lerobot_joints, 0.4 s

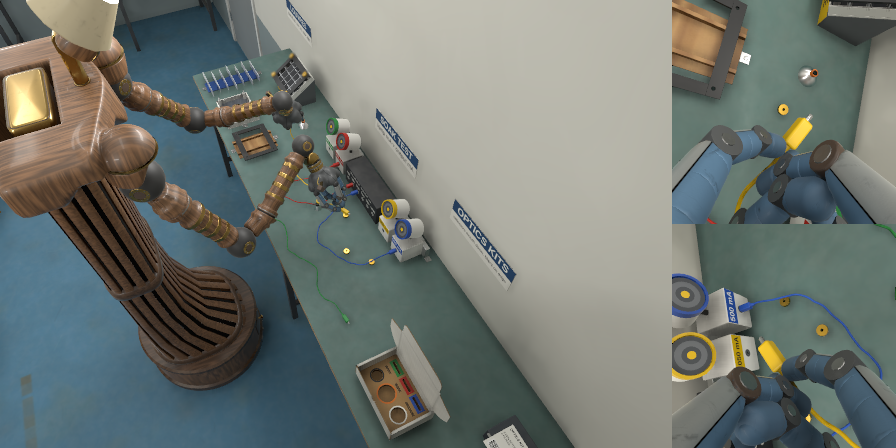R joints 17 24 -42 102 -23 -116 -104, 699 -238 225, 26 -53 -80, -35 72 -59, 0, tips 0 19 152, 11 0 176, 0 -23 109, -10 0 175. L joints 39 34 -65 102 -4 -115 -95, 714 306 225, 24 50 -83, 36 75 56, 0, tips 0 -19 150, 10 0 175, 0 25 108, -10 -1 175. Torso joints 531. Base. Camera 207 -1296 1688, 24 54 -80, 90 -43 -2
{"right_j1.pos": 17.2, "right_j2.pos": 23.8, "right_j3.pos": -42.4, "right_j4.pos": 101.8, "right_j5.pos": -23.1, "right_j6.pos": -115.5, "right_j7.pos": -103.6, "right_grip.pos": 0, "right_thumb_x.pos": 0.0, "right_thumb_y.pos": 18.7, "right_thumb_z.pos": 152.2, "right_index_x.pos": 10.6, "right_index_y.pos": -0.1, "right_index_z.pos": 175.6, "right_middle_x.pos": 0.0, "right_middle_y.pos": -23.3, "right_middle_z.pos": 109.0, "right_ring_x.pos": -10.2, "right_ring_y.pos": 0.2, "right_ring_z.pos": 174.7, "left_j1.pos": 39.0, "left_j2.pos": 34.0, "left_j3.pos": -64.6, "left_j4.pos": 101.7, "left_j5.pos": -3.8, "left_j6.pos": -114.9, "left_j7.pos": -95.3, "left_grip.pos": 0, "left_thumb_x.pos": 0.0, "left_thumb_y.pos": -18.8, "left_thumb_z.pos": 149.8, "left_index_x.pos": 10.5, "left_index_y.pos": -0.4, "left_index_z.pos": 174.6, "left_middle_x.pos": 0.0, "left_middle_y.pos": 24.8, "left_middle_z.pos": 108.2, "left_ring_x.pos": -10.5, "left_ring_y.pos": -1.5, "left_ring_z.pos": 174.9, "t1.pos": 531.2, "forward.pos": 0.0, "left.pos": 0.0, "turn_left.pos": 0.0}

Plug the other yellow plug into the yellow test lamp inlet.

{"right_j1.pos": 17.1, "right_j2.pos": 23.8, "right_j3.pos": -42.4, "right_j4.pos": 101.8, "right_j5.pos": -23.1, "right_j6.pos": -115.6, "right_j7.pos": -103.6, "right_grip.pos": 0, "right_thumb_x.pos": 0.0, "right_thumb_y.pos": 23.9, "right_thumb_z.pos": 146.4, "right_index_x.pos": 2.4, "right_index_y.pos": 0.0, "right_index_z.pos": 170.4, "right_middle_x.pos": 0.0, "right_middle_y.pos": -25.7, "right_middle_z.pos": 113.4, "right_ring_x.pos": -1.5, "right_ring_y.pos": 0.2, "right_ring_z.pos": 169.0, "left_j1.pos": 39.0, "left_j2.pos": 34.0, "left_j3.pos": -64.6, "left_j4.pos": 101.7, "left_j5.pos": -3.7, "left_j6.pos": -114.9, "left_j7.pos": -95.3, "left_grip.pos": 0, "left_thumb_x.pos": 0.0, "left_thumb_y.pos": -23.6, "left_thumb_z.pos": 144.1, "left_index_x.pos": 3.0, "left_index_y.pos": -0.6, "left_index_z.pos": 169.7, "left_middle_x.pos": 0.0, "left_middle_y.pos": 25.6, "left_middle_z.pos": 112.9, "left_ring_x.pos": -1.3, "left_ring_y.pos": -1.6, "left_ring_z.pos": 169.2, "t1.pos": 531.2, "forward.pos": 1.0, "left.pos": -113.8, "turn_left.pos": 0.0}
